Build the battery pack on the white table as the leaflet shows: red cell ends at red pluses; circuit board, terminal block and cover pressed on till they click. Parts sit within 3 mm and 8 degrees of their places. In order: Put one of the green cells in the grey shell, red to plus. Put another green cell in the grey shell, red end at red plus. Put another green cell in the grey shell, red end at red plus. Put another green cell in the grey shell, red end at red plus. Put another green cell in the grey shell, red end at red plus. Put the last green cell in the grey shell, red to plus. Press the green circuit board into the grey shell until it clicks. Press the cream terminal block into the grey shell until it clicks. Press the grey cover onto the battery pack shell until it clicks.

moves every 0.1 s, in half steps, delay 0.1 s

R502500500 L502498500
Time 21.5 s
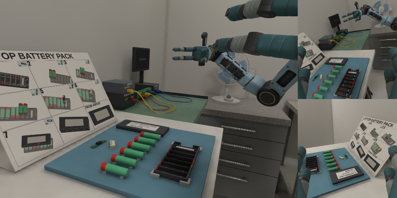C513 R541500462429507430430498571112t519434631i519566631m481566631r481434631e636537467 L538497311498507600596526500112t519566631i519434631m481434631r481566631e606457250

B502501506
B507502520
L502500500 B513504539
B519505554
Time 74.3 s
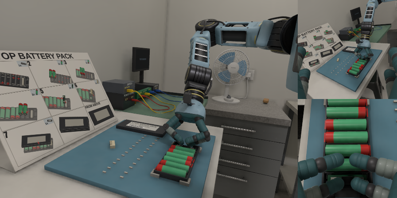C513 R525561375477581446408500539010t519486609i519513609m481514609r481486609e560478468 L541497286472507596593526525112t519566631i519434631m481434631r481566631e623456245

Rm500507501r500493501
Rt500499500
R502494502
R502488502
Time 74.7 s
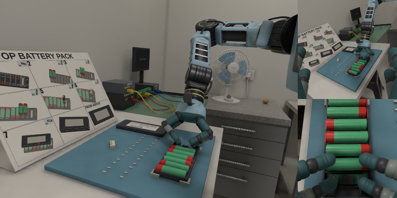C513 R526560376477581446408500539026t519479609i519521609m481522609r481478609e560478468 L541496286472507596593526525112t519566631i519434631m481434631r481566631e623456245

R502476502m500501500r500499500
R498466502500502500500t500495501i500505501m500503501r500497501
R476460504504512498500
R445462506510526495500e484466475
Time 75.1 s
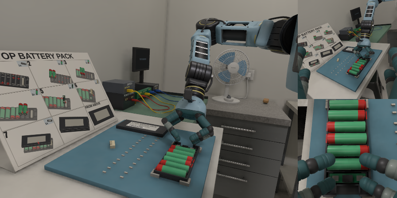C513 R525558376477581446408500540028t519478609i519522609m481524609r481476609e561476469 L541497286472507596593526525112t519566631i519434631m481434631r481566631e623456245

R411466509517542491500i500502501e470468455
R387474513521554488500e459468436
R372484516521564484500
R366492517522570480500
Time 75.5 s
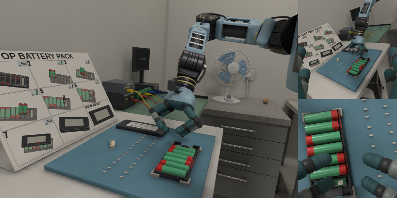C513 R513552377471586457417500556036t519474610i519526610m481526610r481474610e558471463 L541497286472507596593526525112t519566631i519434631m481434631r481566631e623456245

R364500519522574478500
R366506519520574476500
R372514520516570475500
R382522518512564477500
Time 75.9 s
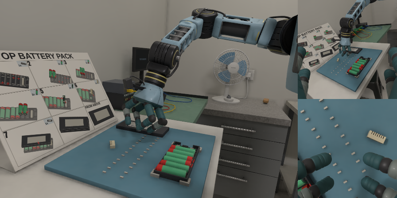C513 R491552381471594480445501584036t519474610i519526610m481526610r481474610e549472449 L541496286472507596593526525112t519566631i519434631m481434631r481566631e623456245

R402526516509552483500
R427526512507540487500
R457518509
R479510506502512498500
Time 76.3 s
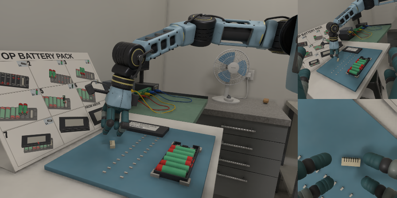C513 R474556383479598494474500596036t519474610i519526610m481526610r481474610e544480431 L541497286472507596593526525112t519566631i519434631m481434631r481566631e624456245

hold
hold
R502500502
hold
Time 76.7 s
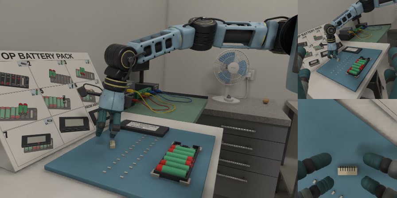C513 R471558384480598496479500598036t519474610i519526610m481526610r481474610e543483427 L542496286472507596593526525112t519566631i519434631m481434631r481566631e624456245

R502508500t500501500
R504520502
R504530502
R504532502498500502500
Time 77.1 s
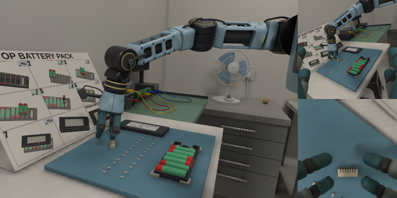C513 R471559384480598496479500598035t519475610i519526610m481526610r481474610e543483427 L541497286472507596593526525112t519566631i519434631m481434631r481566631e623456245

R504528502t500499500
R502520502
hold
hold
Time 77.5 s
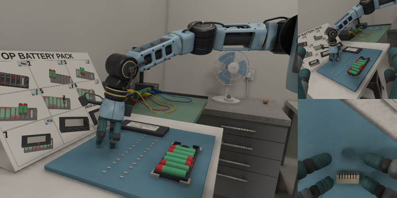C513 R471564384479598495479500598036t519474610i519526610m481526610r481474610e543486427 L541497286472507596593526525112t519566631i519434631m481434631r481566631e623456245

R504502502t500511499i500489499m500489499r500511499
R504502502
R504504502t500507499
Ri500499499m500499499r500501499
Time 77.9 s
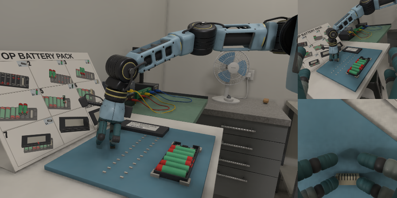C513 R471564384479598495479500598018t519483609i519518610m481519610r481481610e543486427 L541496286472507596593526525112t519566631i519434631m481434631r481566631e623456245

Rt500501499i500498498m500496497r500504497
Rt500503498i500496497m500493496r500507496
Rt500504497i500494496m500491495r500509495
hold
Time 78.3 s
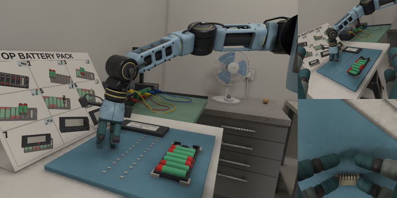C513 R471565384480598495479500598013t519485608i519515608m481519609r481481609e543486427 L541497286472507596593526525112t519566631i519434631m481434631r481566631e623456245

R502498502
R502492502
R502476502
R502456502
R504452502
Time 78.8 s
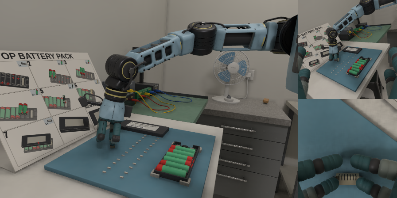C513 R471564384479598495479500598008t519487606i519511605m481519609r481481609e543486427 L541497286472507596593526525112t519566631i519434631m481434631r481566631e623456245

hold
R504484500
R502494502
hold
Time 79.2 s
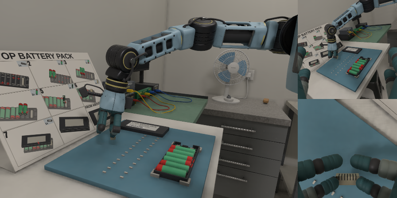C513 R471558384479598495479500598008t519487606i519511605m481519609r481481609e543483429 L542496286472507596593526525112t519566631i519434631m481434631r481566631e623456245

R502498502
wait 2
R520492506500518500500
R536486507500538500500e503464516
R557482513500562500500
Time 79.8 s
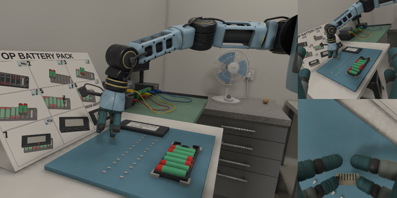C513 R472558384479598496480500598008t519487606i519511605m481519609r481481609e543482429 L541497286472507596593526525112t519566631i519434631m481434631r481566631e623456245

R569482514500576500500
R581484517500588498500
R585486517500594498500
R589490517500598498500
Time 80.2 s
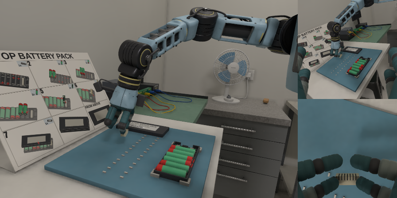C513 R481555386479598503518501598008t519487606i519511605m481519609r481481609e545473434 L542496286473507596593526525112t519566631i519434631m481434631r481566631e623456245

R591492516502600498500
R593494514502600498500
R595496514500600498500
R597500512500600498500e508472501
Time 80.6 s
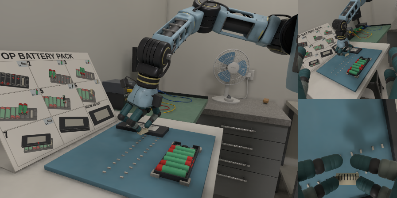C513 R495553388484598514567501574007t519487606i519511605m481519609r481481609e546466436 L541497286473507596593526525112t519566631i519434631m481434631r481566631e623456245

R600504510500600498500e508474499
R600506506500600496500e506478497
R600510504500600496500e506482498
R598514502500596496500
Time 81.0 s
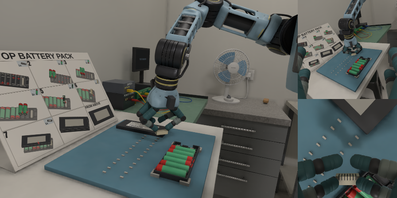C513 R511554390493598520596501528007t519487606i519511605m481519609r481481609e548461436 L541497286473507596593526525112t519566631i519434631m481434631r481566631e623456245

R594518502500590498500
R582522501500576498500
R568524498500562498500
R544518498500540498500
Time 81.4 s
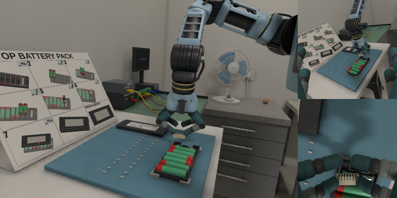C513 R526557390504598520597501478007t519487606i519511605m481519609r481481609e549459437 L541497286473507596593526525112t519566631i519434631m481434631r481566631e623456245

R524510500
R510504501
hold
hold
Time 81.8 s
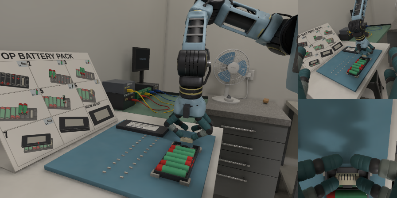C513 R532559390508598519592500461007t519487606i519511605m481519609r481481609e549460437 L541497286472507596593526525112t519566631i519434631m481434631r481566631e623456245

hold
R502508502
R504514504
R504520504
R504518504
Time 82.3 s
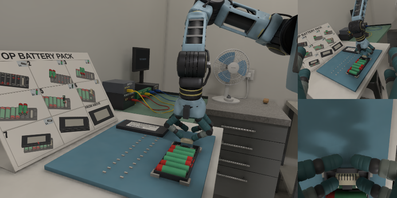C513 R532560390509598519592500461007t519487606i519511605m481519609r481481609e549460437 L541497286472507596593526525112t519566631i519434631m481434631r481566631e623456245

R502514502
R502512502
R502514502500502500500
R500512502
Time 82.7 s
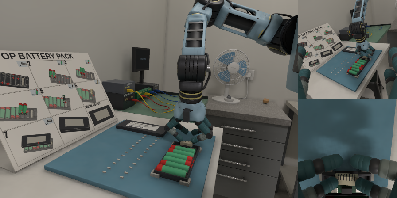C513 R532562390509598519592500461007t519487606i519511605m481518608r481480610e548462436 L542496286472507596593526525112t519566631i519434631m481434631r481566631e623456245

R502508502
R502508502e498510506
Re498512506
R502508502500500500500
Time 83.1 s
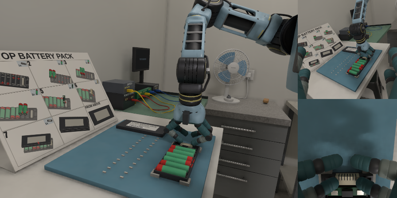C513 R532564390509598519592500460007t519487606i519511605m481519609r481481609e548462436 L542496286472507596593526525112t519566631i519434631m481434631r481566631e623456245

hold
hold
R502504502
R502502502t500497502i500504502m500495498r500505498
Rt500491504i500511505m500502501r500498501
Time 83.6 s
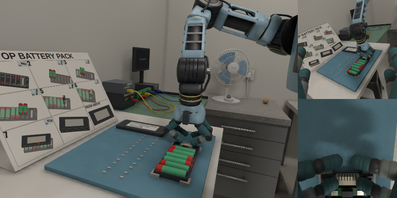C513 R532564390508598518592500460008t519487606i519511605m481519609r481481609e548463437 L542497286472507596593526525112t519566631i519434631m481434631r481566631e623456245

Rt500486505i500515506m500508503r500493503
Ri500513505m500509503r500491503
Rm500510504r500490504
Ri500504501m500510504r500489504
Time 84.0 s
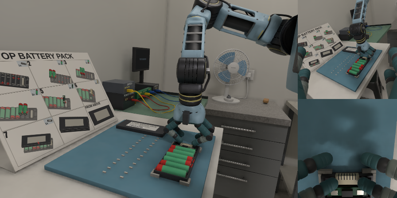C513 R532564390508598519592500460034t519474611i519525611m481522609r481479609e548463437 L542497286472507596593526525112t519566631i519434631m481434631r481566631e623456245

R502502504m500509504r500490504
R504498504m500509504r500491504
R504492504r500491503
R504480504r500492503
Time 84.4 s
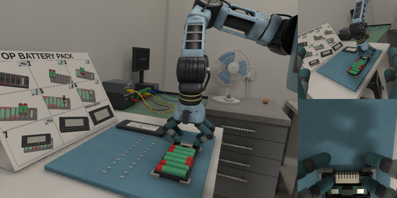C513 R532563390508598519592500460038t519473611i519527612m481527611r481473611e548463437 L541497286472507596593526525112t519566631i519434631m481434631r481566631e623456245

R500468506502498500500t500494505i500507505m500514506r500485506
R487458515504484498500t500485516i500519519m500524518r500477518
R471454530508466499500t500474519i500524519r500477517
R452456544512444497500r500485511
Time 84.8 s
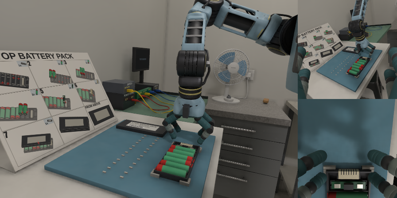C513 R531558391508598520593500464059t519463622i519538623m481543624r481457624e549461438 L541496286472507596593526525112t519566631i519434631m481434631r481566631e623456245

R441458553518428497500t500488505i500513505m500508504r500492504
R433462561522416498500t500496501
R429466562524410502500e509488515
R429472562524406504500t500499500e508498525
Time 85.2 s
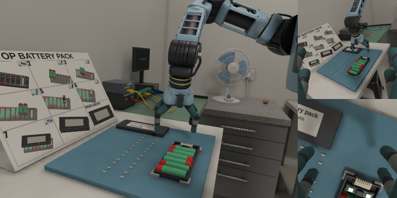C513 R521552400499595530600500503092t519446631i519554631m481555631r481445631e550458440 L541496286472507596593526525112t519566631i519434631m481434631r481566631e623456245

R429478562523406508500e511508541
R429484562523404512500e514516553
R431490563521404514500e520528572
R433494561519408516500e525540582
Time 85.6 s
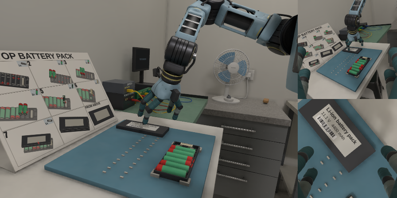C513 R508548410478591536585500553094t519445631i519555631m481556631r481445631e552459446 L541497286472507596593526525112t519566631i519434631m481434631r481566631e623456245

R439500557515414517500e535546591
R448506552513424517500e537548585
R456512543509438517500e536546573
R473510530505460512500
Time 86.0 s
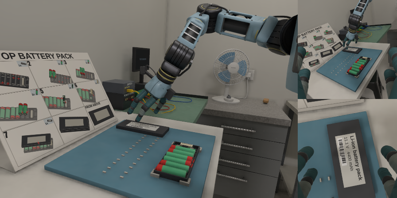C513 R498548418455585527551499586094t519445631i519555631m481556631r481445631e557465460 L541496286472507596593526525112t519566631i519434631m481434631r481566631e623456245

R487506515502478506500
R498502506
hold
hold
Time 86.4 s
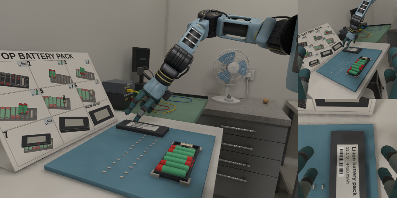C513 R495549421449583522539500592094t519445631i519555631m481556631r481445631e560469466 L541496286472507596593526525112t519566631i519434631m481434631r481566631e623456245

hold
R502522502500500502500t500502501i500497501m500496501r500504501
R502542502t500510501i500485502m500484502r500516502
R502556502t500503501i500496501m500495501r500506501e487540493
R502556502500500502500t500511500i500483500m500483500r500518500e492550501
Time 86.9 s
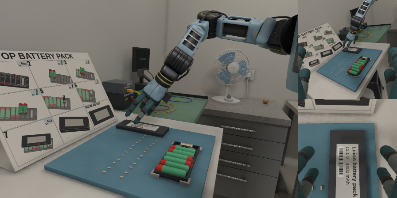C513 R495552421449583522539500592088t519448632i519552632m481552632r481449632e560470465 L542496286472507596593526525112t519566631i519434631m481434631r481566631e623456245

R502542502t500497499i500505498m500505498r500494499
R502526504t500501499i500501498m500501498r500500499
R504514502t500502499i500500496m500505499r500497499
R502508500t500504499i500498499r500497499
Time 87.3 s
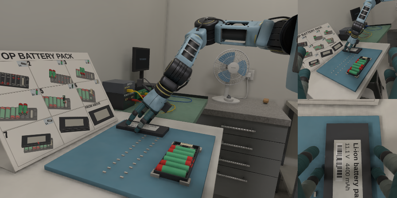C513 R495559421448583522539500592079t519451632i519546632m481547632r481454632e558477465 L541496286472507596593526525112t519566631i519434631m481434631r481566631e623456245

Rt500504498i500495495
Rt500505493i500496494
Rt500506500i500490499m500490500r500509500
Rt500514500i500479497m500475498r500523498
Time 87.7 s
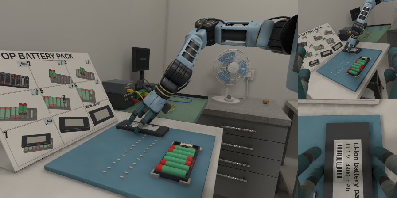C513 R494560421448582522540500592068t519457629i519542628m481548631r481454631e558477465 L542496286472507596593526525112t519566631i519434631m481434631r481566631e623456245

Rt500521498i500469492m500461493r500538493
Rt500520495i500471489m500460492r500539491
R502500504t500511496i500484493m500464493r500536492
R504490504t500501500i500498500m500467495r500533494
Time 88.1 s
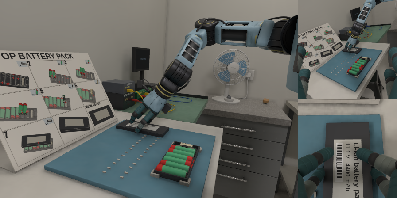C513 R494560420448582522539500592021t519477626i519515622m481543631r481458631e558477465 L542497286472507596593526525112t519566631i519434631m481434631r481566631e623456245

R502464504t500479499i500530505m500497491r500502491
R502442502m500497490r500502490
R504444500t500484498m500496488r500503488
Rm500494492
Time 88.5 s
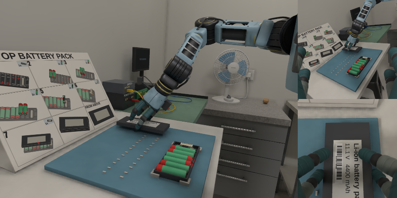C513 R494556421448583522539500592047t519465625i519528624m481543626r481457626e559475466 L541497286472507596593526525112t519566631i519434631m481434631r481566631e623456245

Rr500505495
Rm500494497r500505497
Rr500506497
Rm500493498r500506498
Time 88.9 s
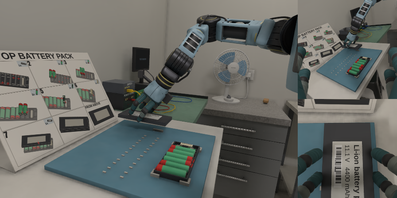C513 R495552421448583522539500592063t519460624i519539624m481542621r481458621e560473467 L541496286472507596593526525112t519566631i519434631m481434631r481566631e623456245

Rr500507498
R507494489500492500500m500493499r500507499
R515488467500474500500m500492499r500508499
R527482438500452500500
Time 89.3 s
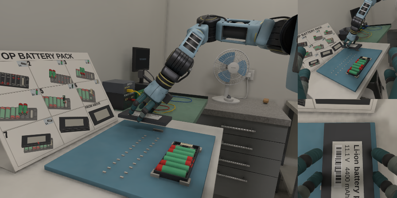C513 R495551420448583521538500593063t519460624i519540624m481543621r481457622e560473467 L541496286472507596593526525112t519566631i519434631m481434631r481566631e623456245

R537480415500432500500m500491500r500509500e508484505
R544482399500418500500m500490500e508482505
R549486390498410500500m500490501r500510501e506482502
R552490384498404500500m500489501r500511501e499484492
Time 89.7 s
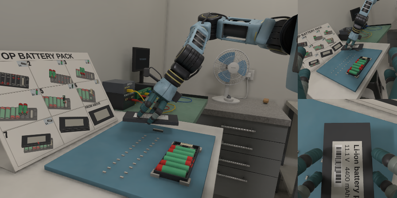C513 R500548406444582501502499600064t519460624i519540624m481543622r481457622e561471468 L542496286472507596593526525112t519566631i519434631m481434631r481566631e623456245

R554494380498400500500
R554500380498400500500m500488500r500512500
R556506380498400498500r500513500
R554512386498402498500m500487499
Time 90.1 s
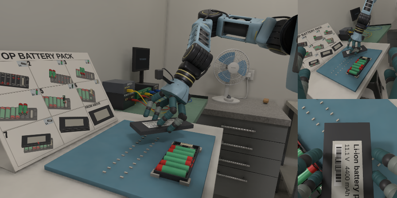C513 R509548386451583472450499586064t519460624i519540624m481542624r481457624e560468466 L541496286472507596593526525112t519566631i519434631m481434631r481566631e623456245

R553516392498408500500m500487499r500514499
R546522405498422500500m500486499e466500449
R538524423498438500500e469516457
R527522446498458500500m500485499r500515498e477518468
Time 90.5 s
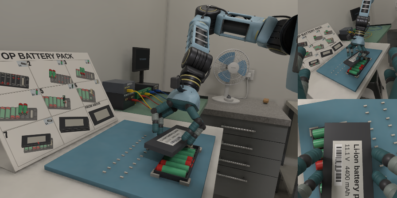C513 R517551368471583453415499552064t519460624i519540624m481542624r481457624e555467458 L541497286472507596593526525112t519566631i519434631m481434631r481566631e623456245

R516514471498476500500e486512479
R509506489r500516498
R504502498498496500500m500484498
Rr500517498
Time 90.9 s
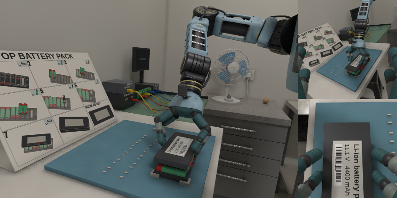C513 R520553363478583449408500540064t519460624i519540624m481542624r481457624e552469454 L541497286472507596593526525112t519566631i519434631m481434631r481566631e623456245

Rm500483498
Rr500517497
R504500502r500518497
R506506502m500482497
R506512502
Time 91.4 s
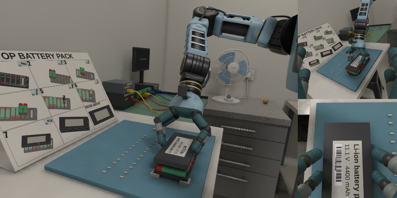C513 R520554363478583448408500539064t519460624i519540624m481542624r481458624e552469454 L541497286472507596593526525112t519566631i519434631m481434631r481566631e623456245

R506518502502500498500m500481497r500519497
R504518502r500519496
R502516502r500520496
R502514502m500480496
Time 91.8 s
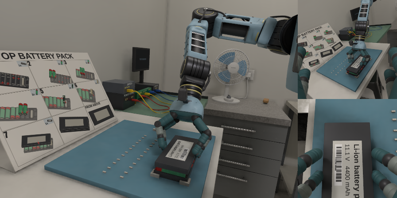C513 R520556363479583449408501539064t519460624i519540624m481542624r481458624e552470453 L541497286472507596593526525112t519566631i519434631m481434631r481566631e623456245

R502512502r500520496
R504510502m500479496
R504508502r500521496
R504510502
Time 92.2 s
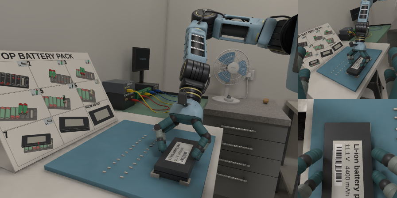C513 R520558363479583449408500539064t519460624i519540624m481542624r481458624e551472453 L541497286472507596593526525112t519566631i519434631m481434631r481566631e623456245

Rm500478496
Rm500477495r500521495
Rr500522495
R502506504
Rm500476495
hold
Rm500475495r500523496
R504504504t500489507i500512507m500484509r500513509
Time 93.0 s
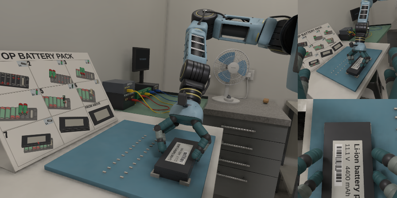C513 R520559363479584449408500539064t519460624i519540624m481542623r481458623e551472453 L542497286472507596593526525112t519566631i519434631m481434631r481566631e623456245

R504500504i500513507m500487511r500511511
Rm500489511r500509511
Rt500496502m500490507r500507507
R500502498i500502501m500492504r500505504
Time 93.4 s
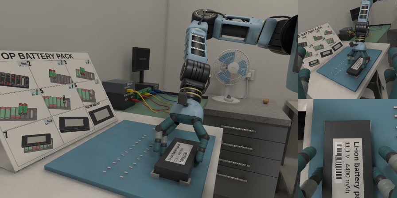C513 R520558363479584450408500539087t519449630i519552630m481543634r481458634e551472453 L542496287472507596593526525112t519566631i519434631m481434631r481566631e623456245

Rm500494502r500503502
Rm500496500r500501500
Rm500498499r500500499
R502496500m500500498r500498498
